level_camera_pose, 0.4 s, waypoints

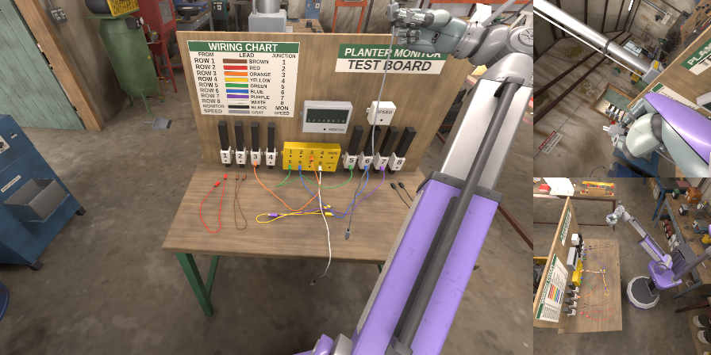R 257 82 571, -97 -18 -18, -19 2 98, 0, tips 16 38 122, 16 61 122, 7 32 70, -7 29 64, -17 31 57. Base. Camera 1692, 0 67 74, 100 0 0
R564521393403482482481502598000t500500500i500500500m500500500r500500500l500500500 B500500500

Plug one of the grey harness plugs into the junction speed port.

Rt504532482i507466483m500500501r500500499l501500502
